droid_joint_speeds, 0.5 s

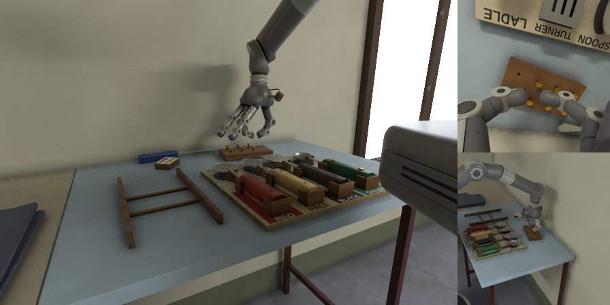R joints -17 53 6 66 -21 74 -124, 698 258 71, -6 6 -100, -56 82 8, 16, tips 0 -21 158, 30 123 158, 0 18 160, -30 124 157. Torso joints 718. Camera -166 371 248, 97 -2 -26, -3 -100 -2

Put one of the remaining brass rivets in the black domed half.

[-0.05, 0.25, -0.01, -0.41, -0.07, 0.20, -0.06, 0.90, 0.000, 0.000, 0.000, 0.000, 0.000, 0.000, 0.000, 0.000, 0.000, 0.000, 0.000, 0.000, 0.000]
